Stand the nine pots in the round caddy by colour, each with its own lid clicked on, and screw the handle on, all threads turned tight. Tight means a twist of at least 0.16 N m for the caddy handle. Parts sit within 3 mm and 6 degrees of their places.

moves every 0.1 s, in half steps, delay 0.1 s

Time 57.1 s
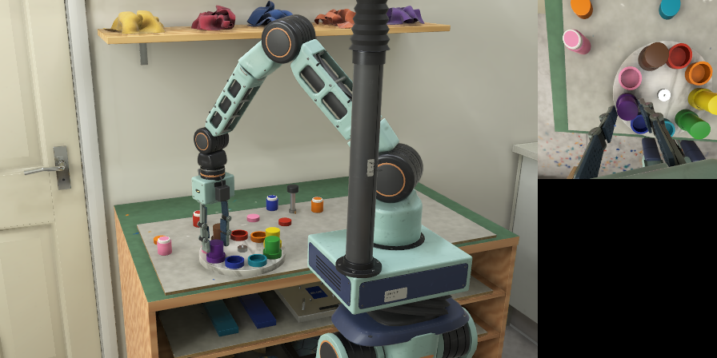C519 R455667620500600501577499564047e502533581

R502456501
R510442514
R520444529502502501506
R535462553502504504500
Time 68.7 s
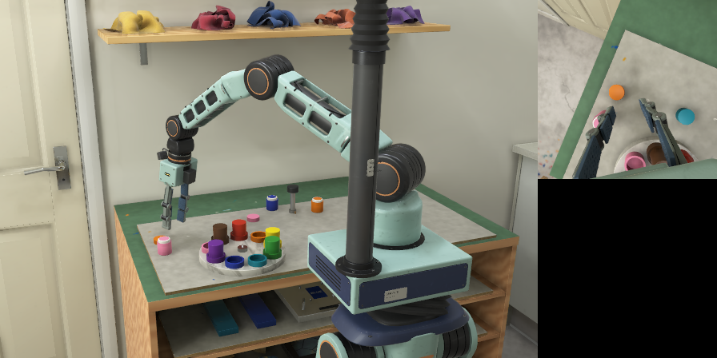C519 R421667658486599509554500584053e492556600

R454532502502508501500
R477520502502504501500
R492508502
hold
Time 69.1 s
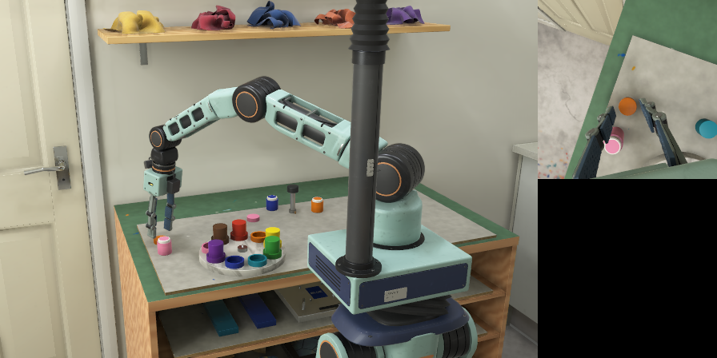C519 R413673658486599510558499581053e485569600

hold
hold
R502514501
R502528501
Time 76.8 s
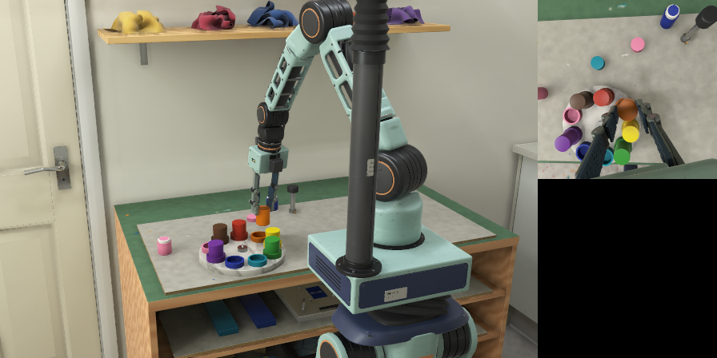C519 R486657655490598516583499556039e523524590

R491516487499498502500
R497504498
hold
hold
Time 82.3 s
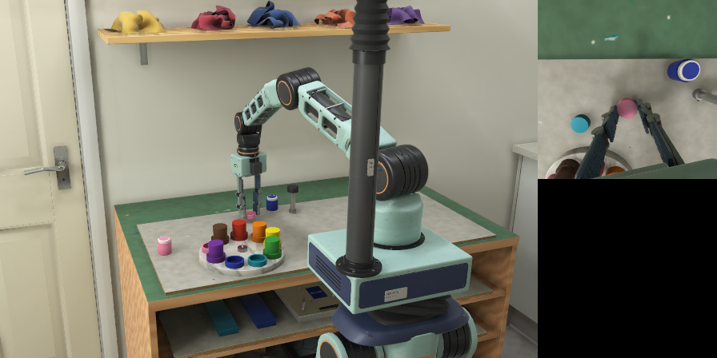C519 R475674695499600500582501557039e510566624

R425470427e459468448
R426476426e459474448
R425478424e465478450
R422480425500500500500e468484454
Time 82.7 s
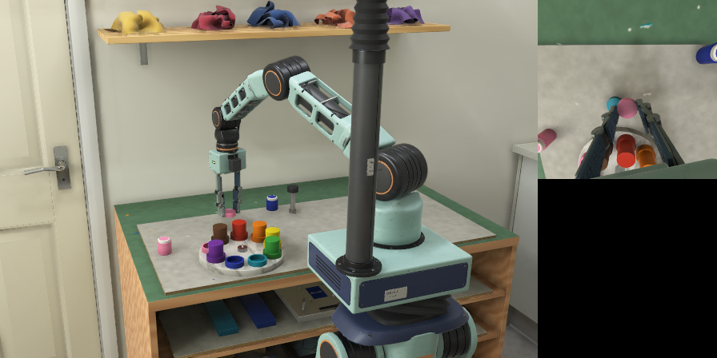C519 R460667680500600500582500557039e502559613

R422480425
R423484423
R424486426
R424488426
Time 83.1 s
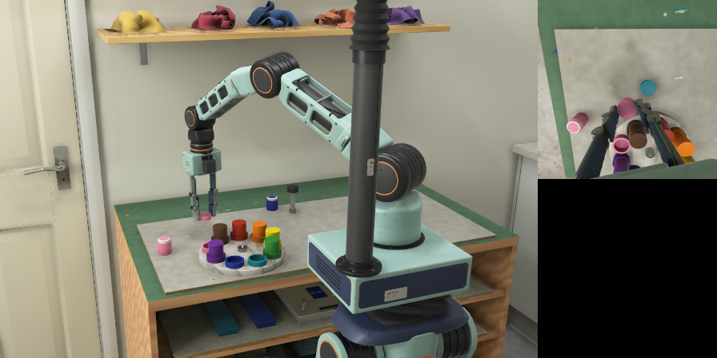C519 R442663663500600500582500557039e495556603

R424492426
R427498428
R433504434
R451512453
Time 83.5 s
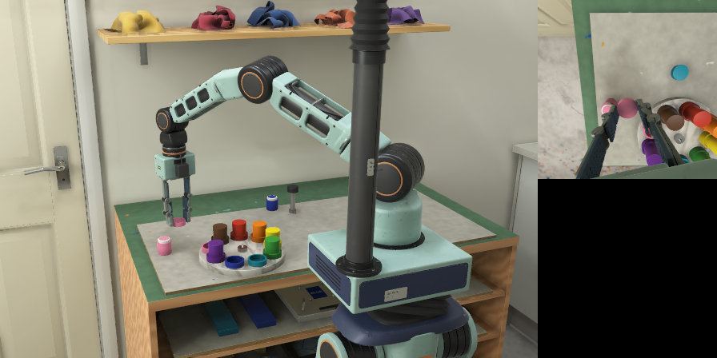C519 R426661647500600500582500557039e488558595

R472514473
R489510488
R497504498
hold
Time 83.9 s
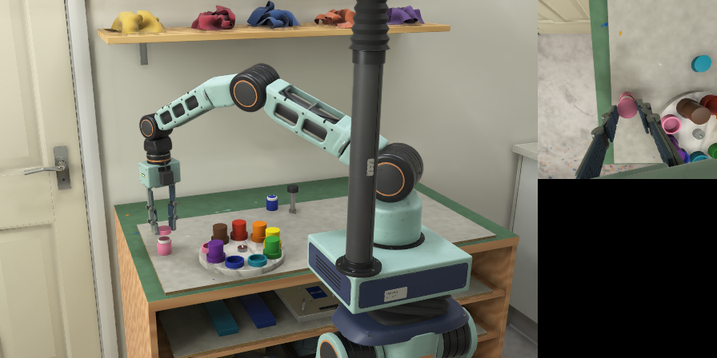C519 R418663640500600500582500557039e484561592

hold
R502512501
R502524501501500498500
R500526500
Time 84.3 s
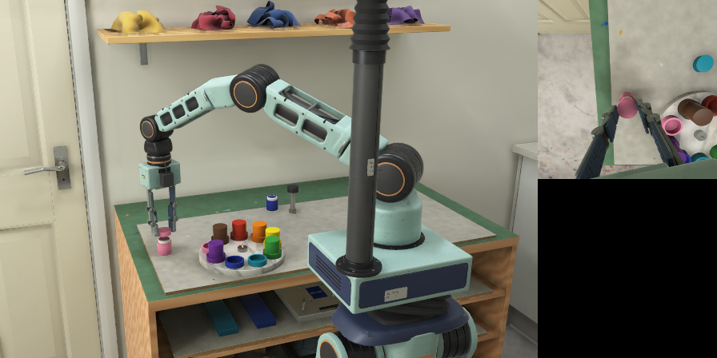C519 R418665640500600500582501557039e484561592

R500522500
R500522500
R502528501
R500530500
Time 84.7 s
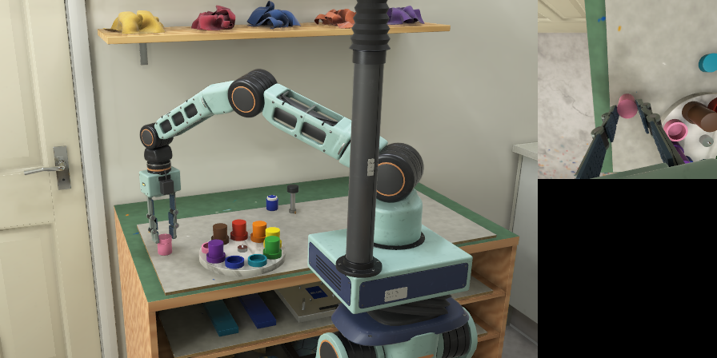C519 R418669640500600500582500557040e483564592

R500540500
R500542500
hold
hold
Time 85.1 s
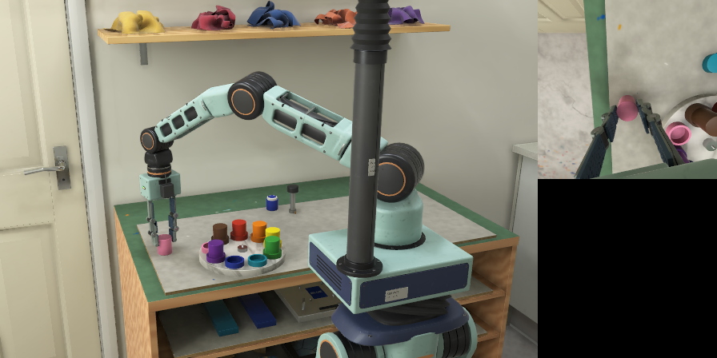C519 R418672640500600500582500557040e483566593

hold
R504502498
R511480497
R532454494498502499500
R555438492500504500500
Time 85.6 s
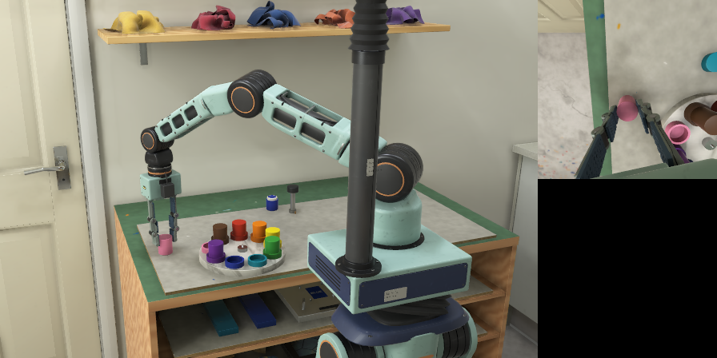C519 R419671640500600500582500557039e483564592

R581448487500506500500
R598466483500508500500
R602482484500508500500
R592494485499508497500
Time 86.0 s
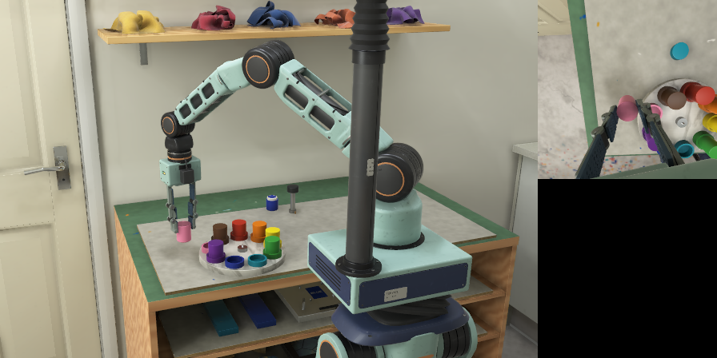C519 R435660637499600501585501553039e493545588

R567506488499506497500
R538512493
R518508497
hold
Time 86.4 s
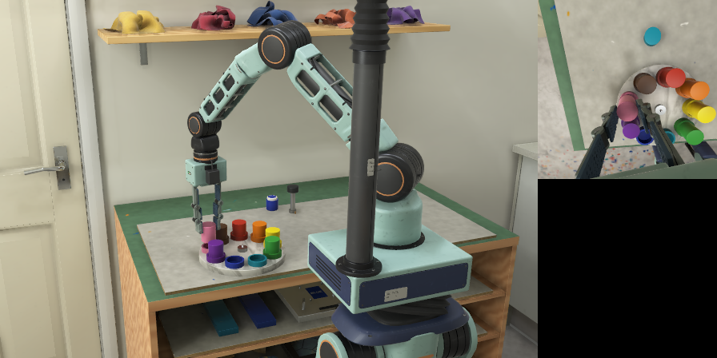C519 R450661634499600501587500550039e501537586

hold
hold
R499508502e490508496
R499516502498502499500
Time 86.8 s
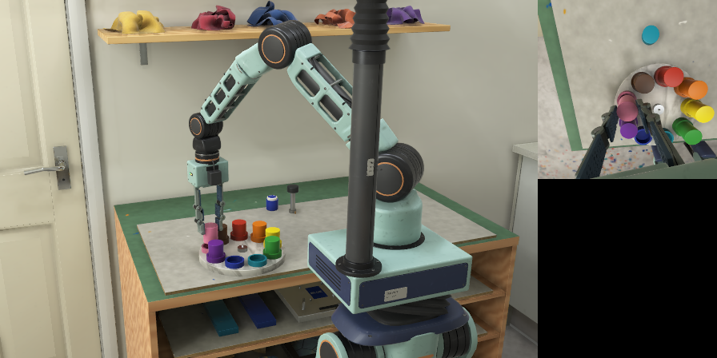C519 R451661634500600501587500550039e501536586

R498518499
R500516500
R500520500
R500522500
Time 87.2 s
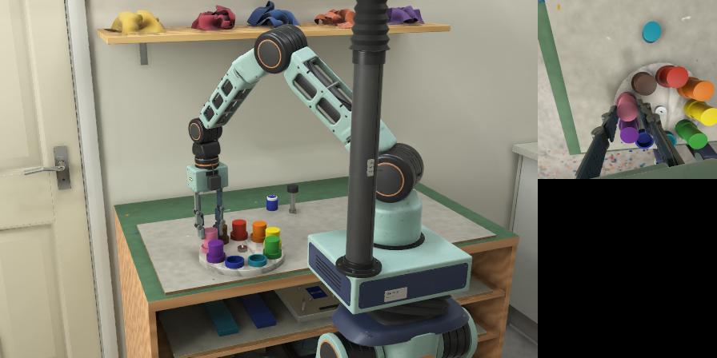C519 R451665634500600500587500549039e498539586

R500514500
hold
hold
R500502500500500500510
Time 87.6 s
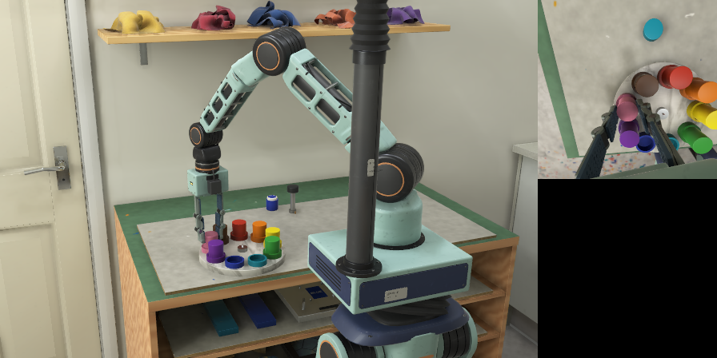C519 R451668634500600500587500549039e498540587

R500502500500500500507
hold
hold
R500486500
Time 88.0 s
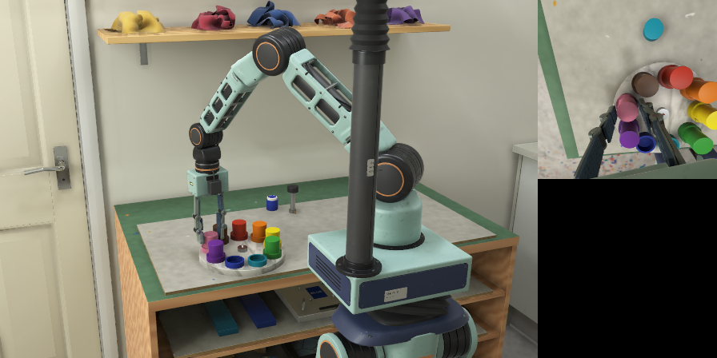C519 R451668634500600500587500549046e498540587

R500464500
R503440502
R513422506
R533424516500504500507
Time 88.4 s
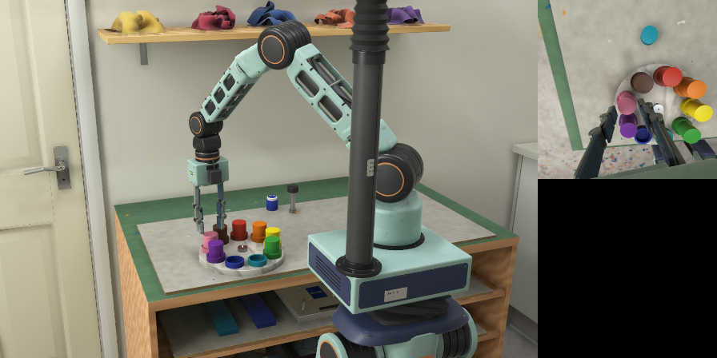C519 R452658635500600500587500549046e500537585

R561442527502508501500
R584462536502510501500
R595474541502510501500
R600480544502510501500
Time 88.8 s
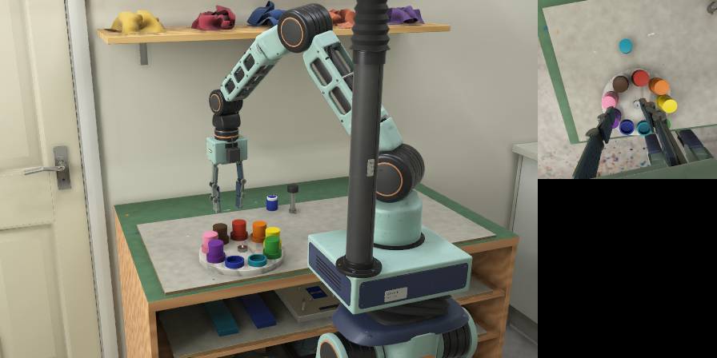C519 R466646641499600502590500544053e511528583

R602484545503512499500
R602488545503512499500
R600490544503512499500
R603492546503512499500
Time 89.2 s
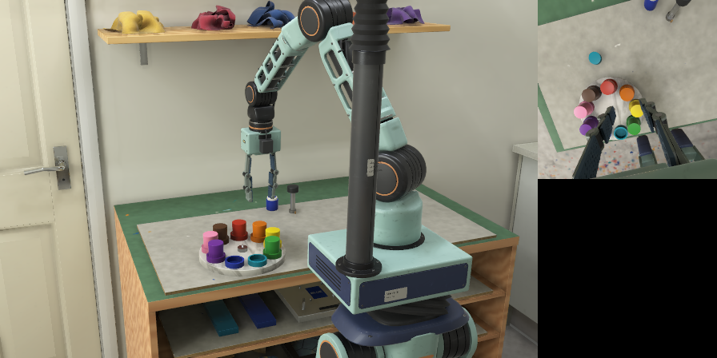C519 R489643651498600504593500536053e522522585

R603496546504512500500
R602498545504512500500
R603500546503512499500
R602504545503512499500e521502523
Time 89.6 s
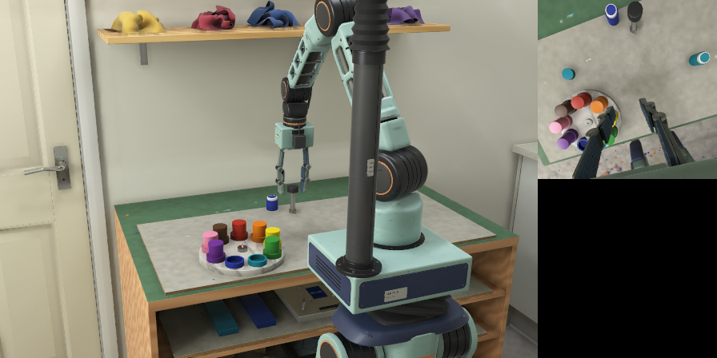C519 R511642661498600507596500527053e531520588

R603508546503512499500e519506526
R602510545504512500500e523508531
R603514546504512500500e525510535
R602516545504510500500
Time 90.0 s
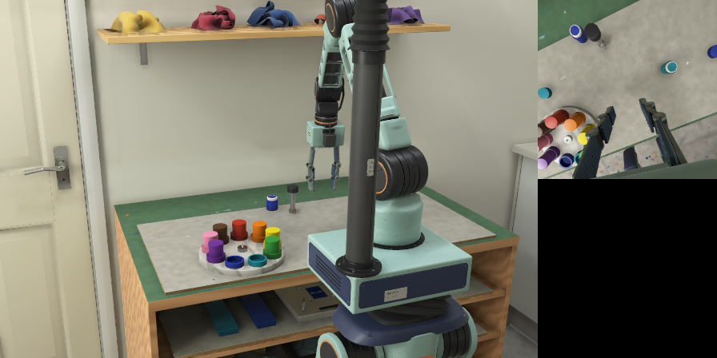C519 R534644671498600509598500518053e536521593

R602518545503510499500
R600522544503512499500
R599524545504512500500
R600526544506512499500
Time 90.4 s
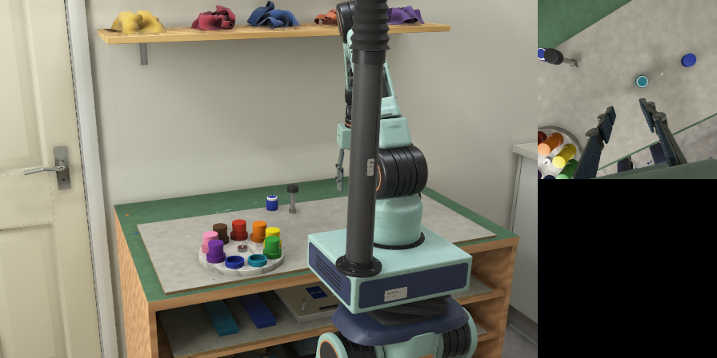C519 R557649681498599511599501510053e543525603

R598528543504512498500
R598532543503512499500
R600534544504512500500
R596536543506510499500
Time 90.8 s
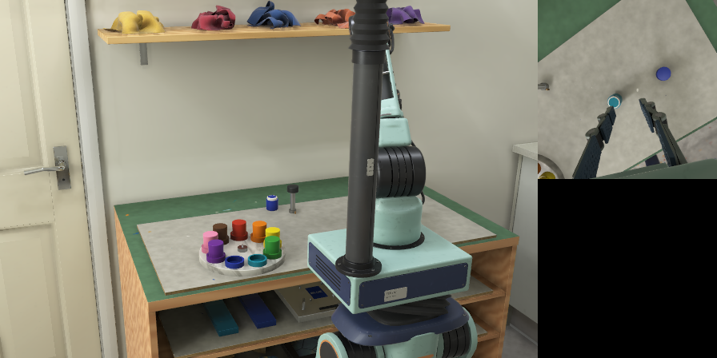C519 R579655690499599513600500501053e552532614

R594538542506510499500
R590544540506510499500e542552543
R584550536504510498500
R560550528503508499500
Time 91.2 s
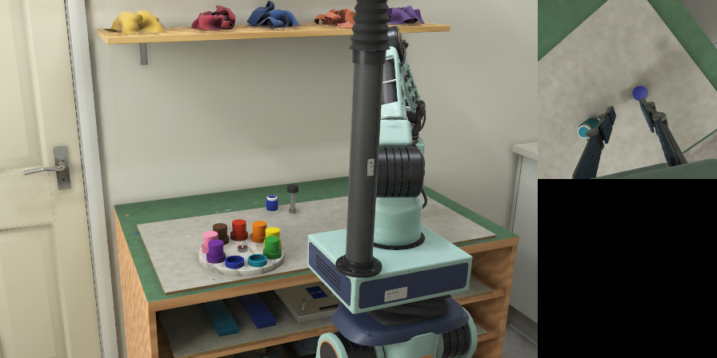C519 R600664699501599516600500494053e562543624

R533544516
R515530507
R503514502
hold
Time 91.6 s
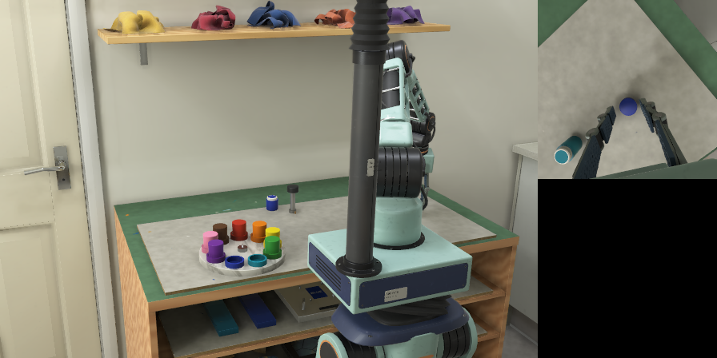C519 R607673702501599517600500491053e568552630

hold
hold
R503516499
R503530499
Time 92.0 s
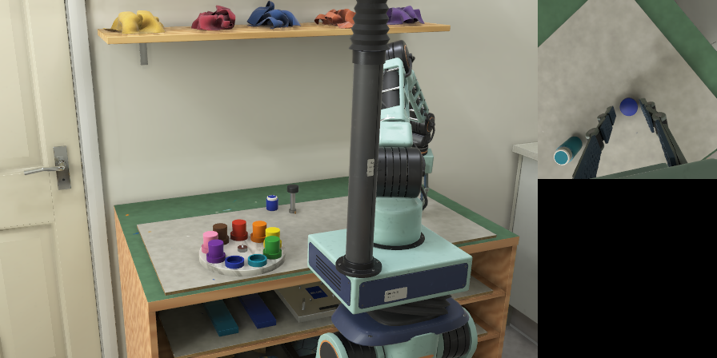C519 R606673702501599517600500491053e568552630

R502528501
R500516500501502498472
hold
R500504500
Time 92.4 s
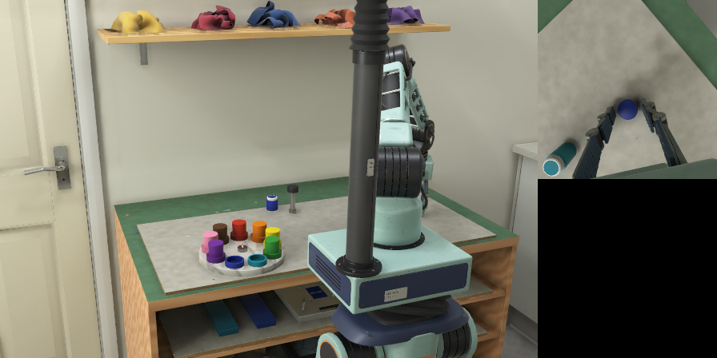C519 R607678702502598517600500490051e569555632

hold
hold
hold
hold
